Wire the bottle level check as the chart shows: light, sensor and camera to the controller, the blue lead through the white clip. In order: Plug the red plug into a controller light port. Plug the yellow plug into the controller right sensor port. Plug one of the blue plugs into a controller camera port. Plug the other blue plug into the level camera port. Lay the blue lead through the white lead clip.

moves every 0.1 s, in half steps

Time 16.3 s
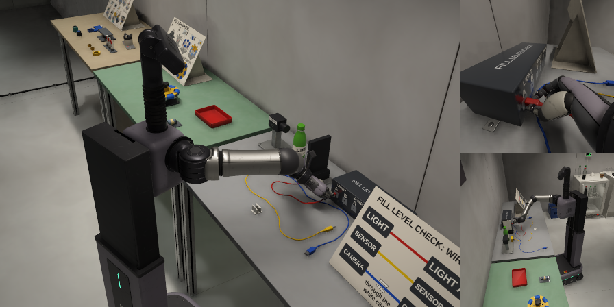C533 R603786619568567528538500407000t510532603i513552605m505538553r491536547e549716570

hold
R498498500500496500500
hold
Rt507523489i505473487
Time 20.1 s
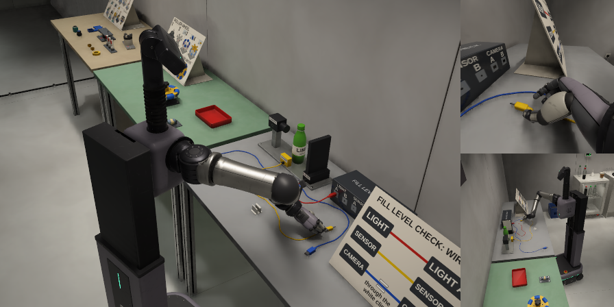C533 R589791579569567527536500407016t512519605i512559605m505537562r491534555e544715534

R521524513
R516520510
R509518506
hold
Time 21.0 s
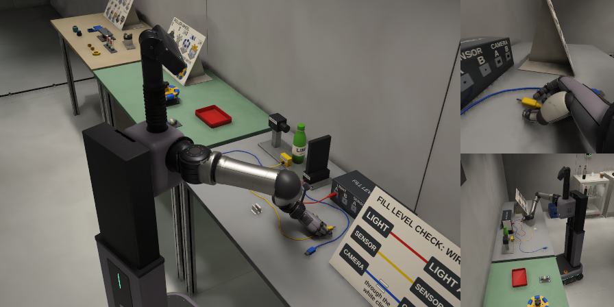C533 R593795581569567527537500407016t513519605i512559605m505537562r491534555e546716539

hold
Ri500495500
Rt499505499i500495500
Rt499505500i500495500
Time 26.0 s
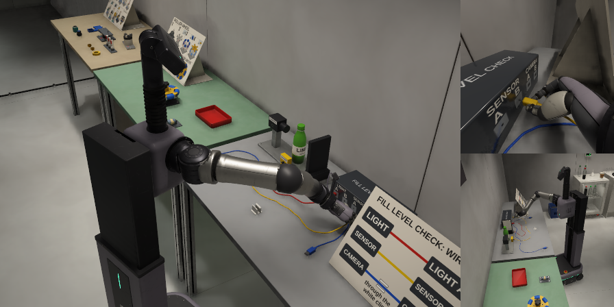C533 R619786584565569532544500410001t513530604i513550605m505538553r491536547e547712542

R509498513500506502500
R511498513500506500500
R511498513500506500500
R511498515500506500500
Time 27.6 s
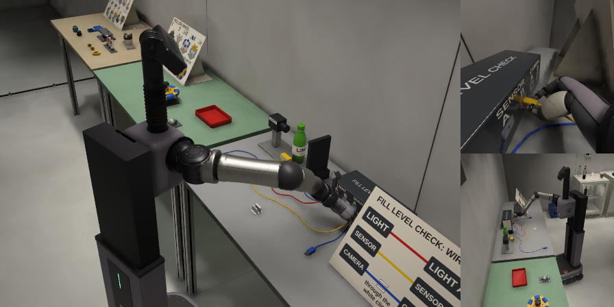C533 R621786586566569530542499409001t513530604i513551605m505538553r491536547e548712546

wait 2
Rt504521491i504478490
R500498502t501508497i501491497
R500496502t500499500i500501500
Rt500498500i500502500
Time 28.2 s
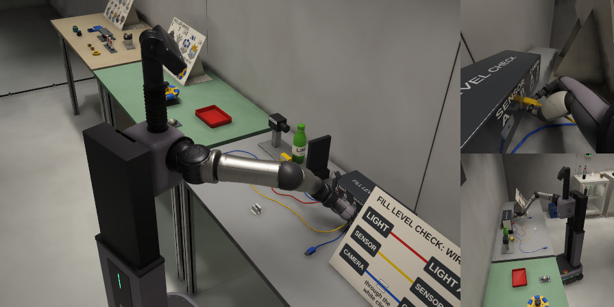C533 R621786586566569530542499409004t513529604i513553605m505538553r491536547e548712545

R498494501t500497500i500503500
R496492499t501496500i500503500
R491488496t500492500i500507500m500500502r500499503
R485482492i500505500m500499506r500498505
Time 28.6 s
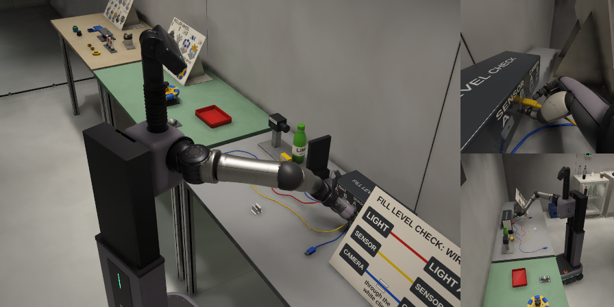C533 R620784586565569530542499409012t513523604i513558605m505538554r491535549e548712545

R472470487m500499507r500498506e488498456
R453460481500504502500m500499506r500499505e482496446
R422456475498512508500t500499501m500500504
R397456473496522516500r500500502
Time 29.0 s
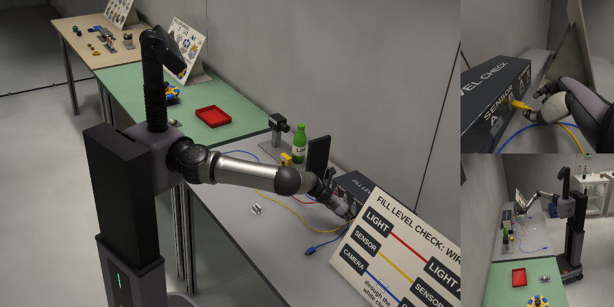C533 R612779582565571527539500408016t513520604i513560605m506537561r491533554e545711537

R386468477495540521500t500499500
R391480482494554525500m500500501
R408492490494566525500
R425498496496572526500
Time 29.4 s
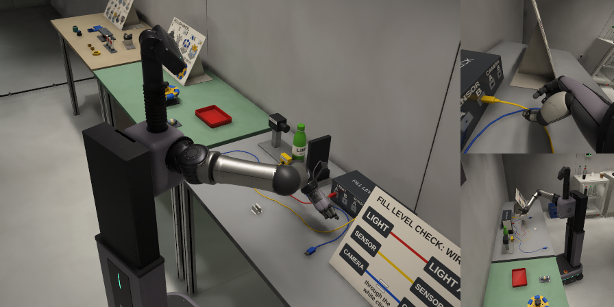C533 R597776579561578511516501401016t513519604i513560605m506537562r491533555e545709536

R436502499498574524500
R440502500501576523500
R442502501503576521500
R442502501505576522500e510488546
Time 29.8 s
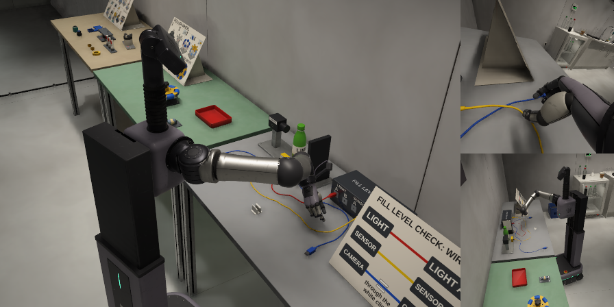C533 R586777577548586485469501405017t513519604i513560605m506537562r491533555e547708544

R443502499507574520500e506476536
R445502499510574519500e504478528
R445502497512574517500e501492506
R446502495515574516500e498502489
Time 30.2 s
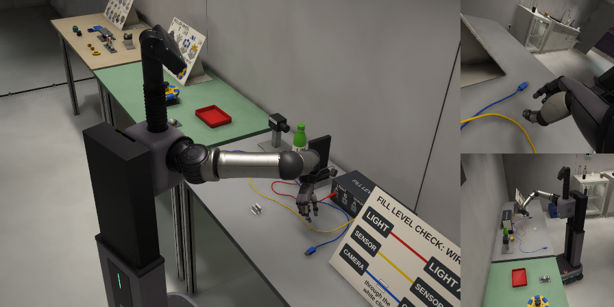C533 R576778577530592474434501425017t513519604i513560605m506537562r491533555e548705549

R446502495515574514500
R446502495518574512500
R448502494518574512500
R449504492518574511500
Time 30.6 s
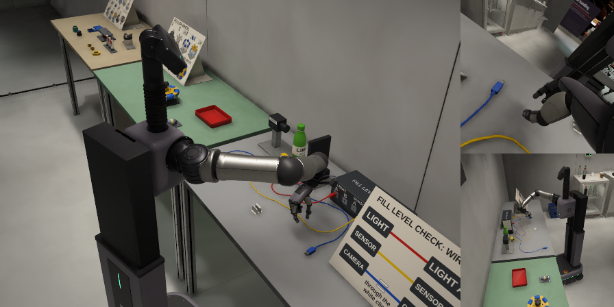C533 R568779576513596474409501458017t513519604i513560605m506537562r491533555e547707544

R457506490517576506500
R464508487514576503500
R478510482508576502500
R489512479504576501500
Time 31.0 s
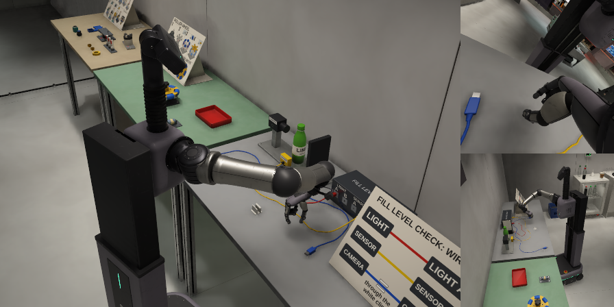C533 R562780573501598478400501500017t513519604i513560605m506537562r491533555e544709534

R495514476502576500500
R498516475502578500500
R503516472500578500500
R507518469500576500500
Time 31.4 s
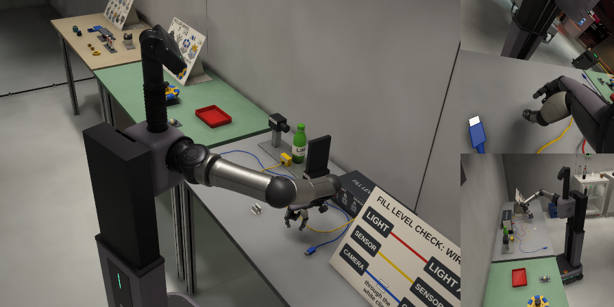C533 R562783569492598480409501542017t513519604i513560605m506537562r491533555e540712525

R517518463500572500500
R526520459500568500500
R535520455500560500500
R537518457500550500500
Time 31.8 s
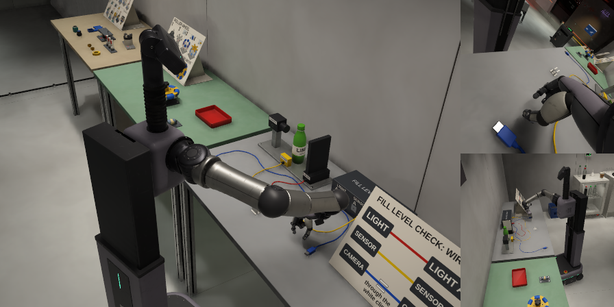C533 R566786563485598485430500572017t513519604i513560605m506537562r491533555e535715518

R534516463500538500500
R525510473500528500500
R516506483
hold
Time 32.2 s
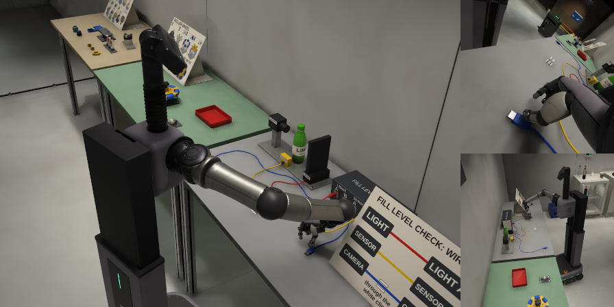C533 R570788558483598488442500582017t513519604i513560605m506537562r491533555e534715517

R502500499499504498500
hold
hold
R498498501500500500500
R500498500
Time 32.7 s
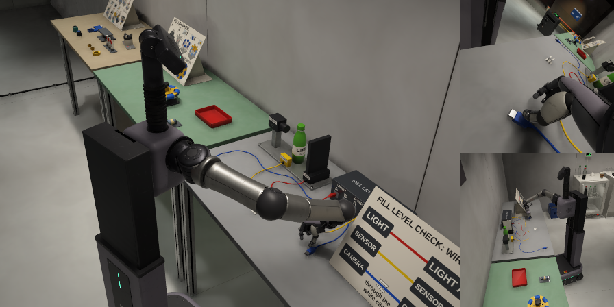C533 R571788558483598487443501582017t513519604i513560605m506537562r491533555e534716517

R509500496
R518502492500502500500
R529510489502502500500
R532516487502504500500
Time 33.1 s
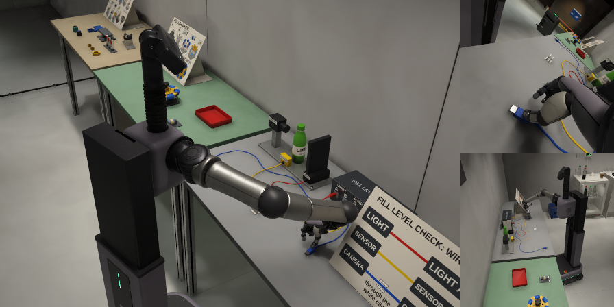C533 R573789557483598488444500583017t513519604i513560605m506537562r491533555e535715519

R523526489
R512530493
R499530494
R495524495
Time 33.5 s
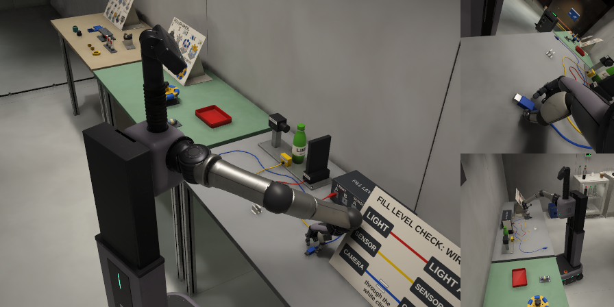C533 R576793555482598489445500583017t513519604i513560605m506537562r491533555e538715523

R495514497
hold
hold
hold
Rt500504500i500495500
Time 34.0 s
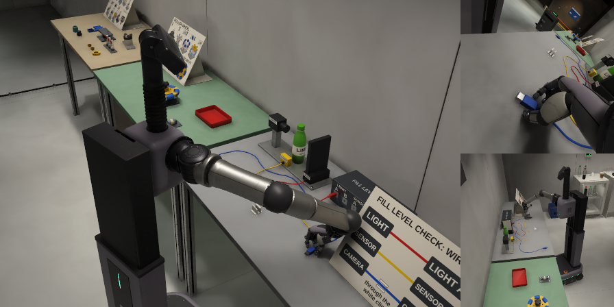C533 R576795555483598489445500583017t513519604i513560605m506537562r491533555e539715523

hold
hold
Rt500504501i500494500
Ri500494500
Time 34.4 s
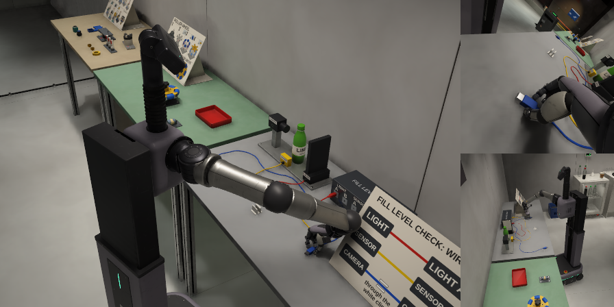C533 R576795555483598489445499583011t513522605i513556606m506537562r491533555e539715523

Rt499504500i500493499
Rt500506500i501493500
Ri501494500
Rt500505498i501496498
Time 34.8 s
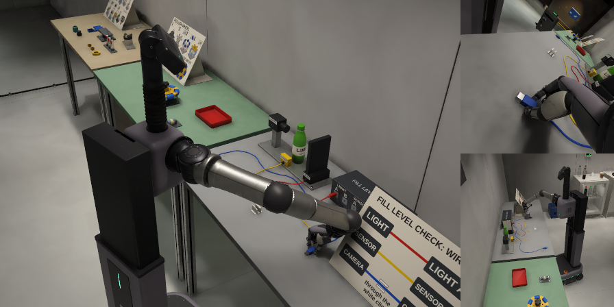C533 R576795555483598489445500583007t513524605i513551606m506537562r491533555e538715523

Rt501513495i502488495m500500498r500501498
Rt501521492i503482492m500500497r500500497
Rt502523492i503482492
R495494503i503482492m500500497r500500498
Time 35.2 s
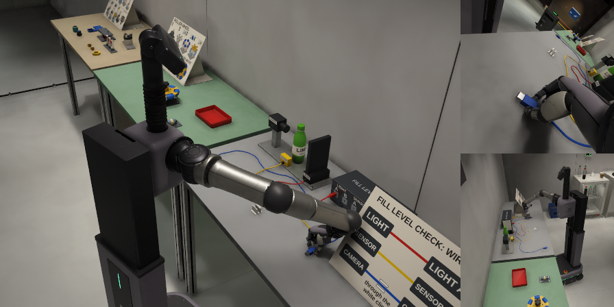C533 R576795555483598489445500583005t513525604i514549605m506537559r491534553e538715523

R495476505500498502500r500500498
R487458513500490500500m500500497r500500498
R471446526500476500500t503515495i497487494r500500498
R462448536500460500500t506508498i495491497m500500497r500501498
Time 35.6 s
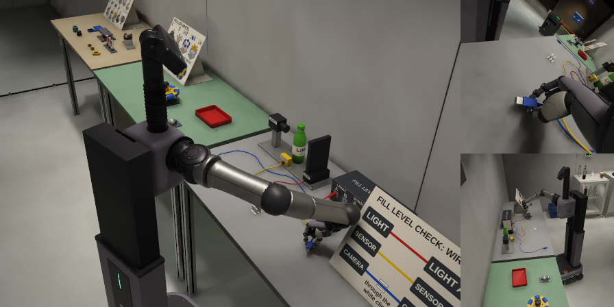C533 R573789557484598487439500579004t510527604i517550605m506537556r491534550e537715521

R462460540500446500500t507508498r500501498
R471474534500438500500i499491497m500500498r500501498
R484484525500434500500m500501498r500501498
R494490515500432500500
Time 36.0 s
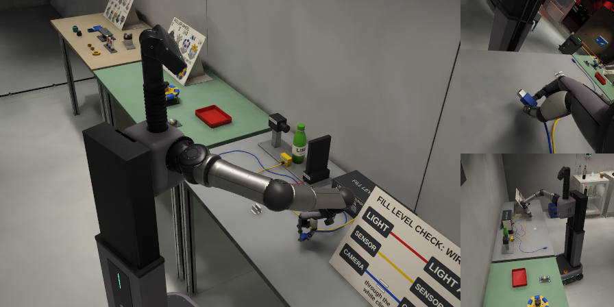C533 R569785562489598483416500554005t516526604i513550605m506538553r491535547e538713523

R500492508500430502500t499510497r500501499
R503494505500430502500
R505494503500430500500e522494538
R506494501500430500500
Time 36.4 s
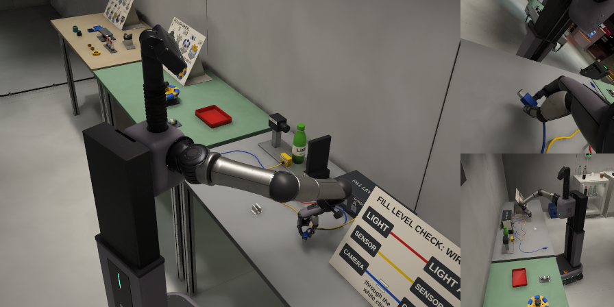C533 R570784562495598480403500522006t516526604i513551605m506538553r491536547e542711530

R508494502500430500500t498509498
R508494502498432500500
R510494502498432500500
R514494501500432500500
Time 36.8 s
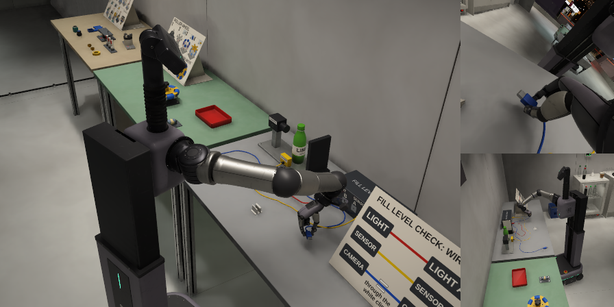C533 R572783562504598479402500479006t515526605i513550605m506538553r491536547e544710534

R518496502500430500500
R522496501500430500500
R526498502500430500500
R530498503500432498500
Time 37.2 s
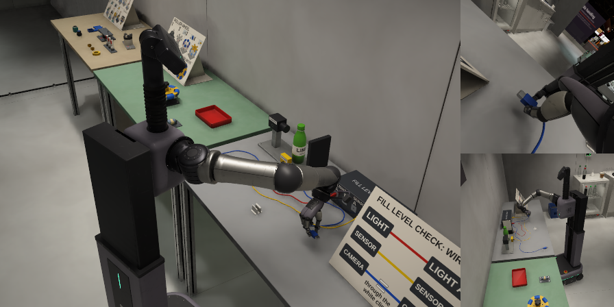C533 R577783563511598483418500443006t515526605i513550605m506538553r491536547e545708537

R531498501500432498500
R531498501500430500500
R533498502500430500500
R533498502500430500500e497504489
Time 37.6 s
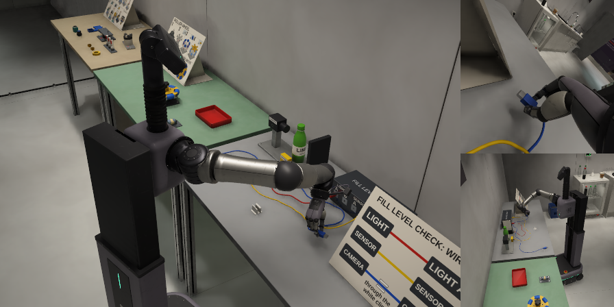C533 R582783563517598489445500416006t515526605i513550605m506538553r491536547e546707538

R533498502500430498500e494504482
R533498500500430498500
R531498499500432500500
R533498500498432500500
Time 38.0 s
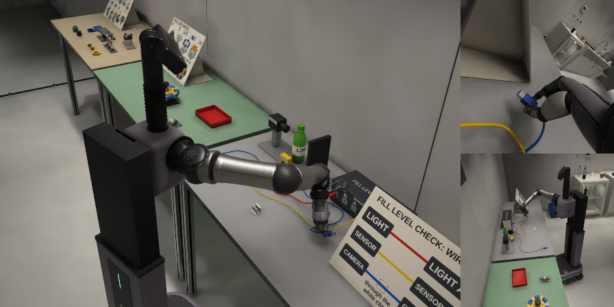C533 R587783563520598496476500403006t514526605i513550605m506538553r491536547e544707535

R537498501498432500500t498510497
R549500501500432498500
R565504501500434498500
R578506502500440498500t500510497i502489496
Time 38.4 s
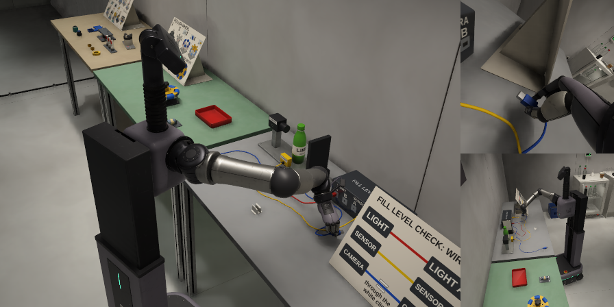C533 R597784563520598504518500402006t513526605i513551605m506538553r491536547e543708531

R583508504498450500500t501512496i502487495
R579508507498464500500t502515495i503485494
R564506509500476500500t502517494i503484494
R547502509t502519493i503482492
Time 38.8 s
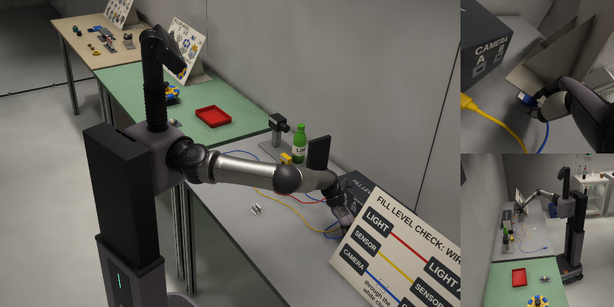C533 R609785564519598507537500407005t513526604i514550605m506538553r491536547e544707535

R532500512500494498500t502521492i503480491
R522498511t502518494i503483493
R514498510t501511497i502489496
R511498507t501509497i501491497
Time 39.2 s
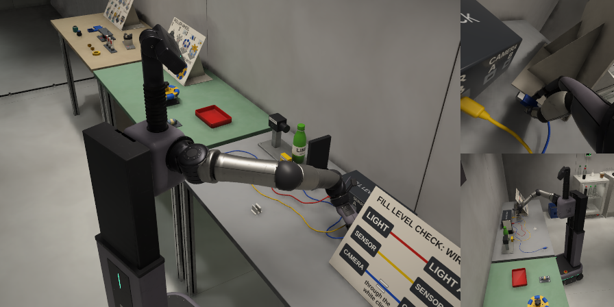C533 R612785566519598508539500408005t513526604i514550605m506538553r491536547e546707539

R507498504
hold
hold
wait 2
R500498502
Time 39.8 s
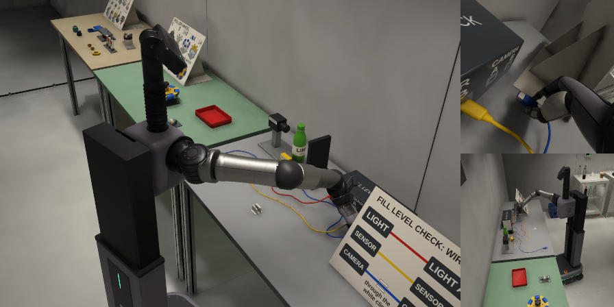C533 R614785566519598508539500408006t513525604i513550605m506538553r491536547e546707540

R505498505
R508498508498498501500
R510496509
R510498509
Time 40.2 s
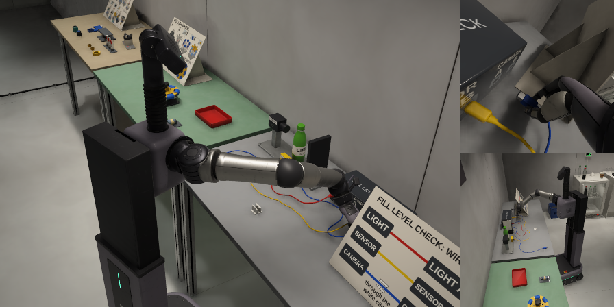C533 R615785567519598507539499408006t513525604i513550605m506538553r491536547e547707542

R510498509498500501500
R510498509498500501500
R512496509498500501500
R510496509498498501500
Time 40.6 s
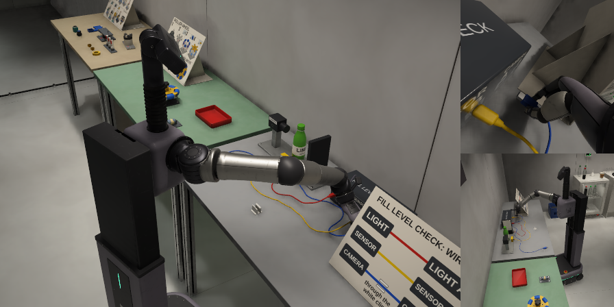C533 R617785569517598506540498408006t513525604i513550605m506538553r491536547e548707545

R513496507498498501500
R510498509498498501500
R510498509498500501500
R510498509498500501500
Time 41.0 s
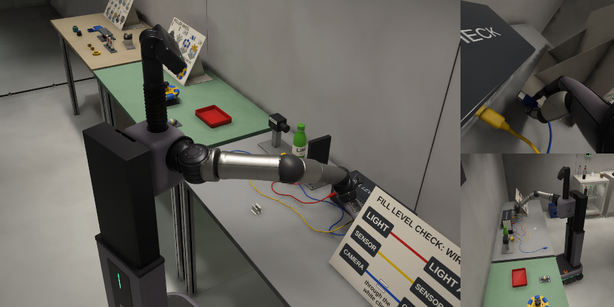C533 R619785570516599504540497408006t513525604i513550605m506538553r491536547e548708548

R510496509496498501500
R512496509
R511498507497500503500
R511498507497500503500
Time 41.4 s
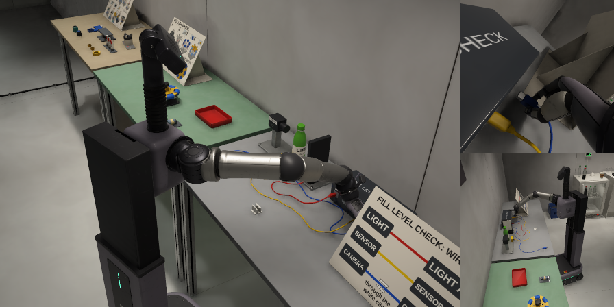C533 R621785571515599503541496409006t513525604i513550605m506538553r491536547e549709552

R511498507
R512496509
R510496509498498500500
R510496509
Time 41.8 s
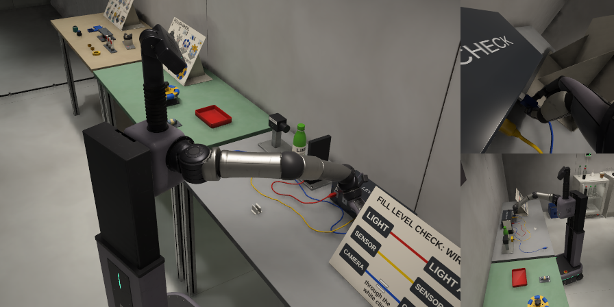C533 R623785572514599502541496409006t513525604i513550605m506538553r491536547e549710555

R510498509
R510498509t502510498
R511498507
R507498506
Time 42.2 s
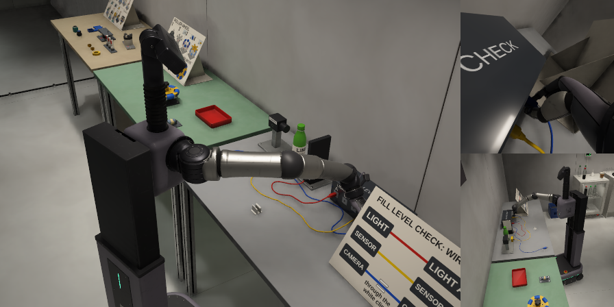C533 R625785573514599501542495409006t513525605i513550605m506538553r491536547e550711558

hold
R501498502t503511497
Rt504513496i502488496
Rt504515495i503486495
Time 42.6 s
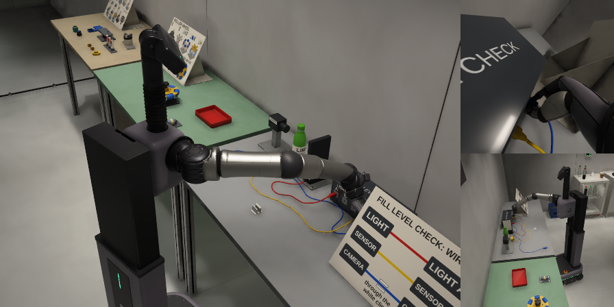C533 R626785573514599502542495409006t512526604i513550605m506538553r491536547e550711559

Rt504517494i503484493
Rt504519493i503482492
Rt504522492i503478490
Rt505527488i505474486
Ri505473486
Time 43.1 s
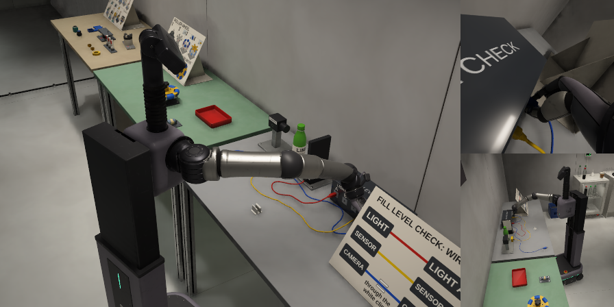C533 R626785573514599502542495409005t512527604i514550605m506538553r491536547e550712559

R501498502500500498500t506528487
R505500503501500496500i506473486
R507500506
R508500508503500497500
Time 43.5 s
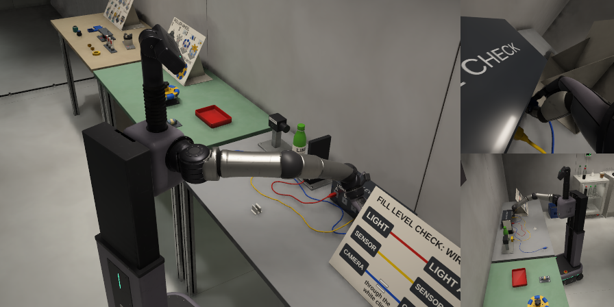C533 R626785574515599502542495409004t512527604i513550605m506538553r491536547e550712559

R508498510500502498500
R510498511
R509498513500502498500
R511498513500502498500
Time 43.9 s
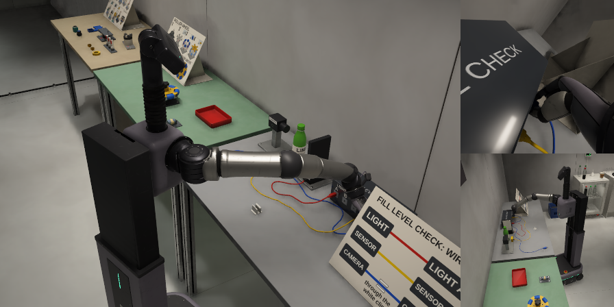C533 R627785574516599502541495409004t511527604i513550605m506538553r491536547e550713561

R513498515
R512498517502502499500
R510498517
R511498515500502498500t509526488i506471485
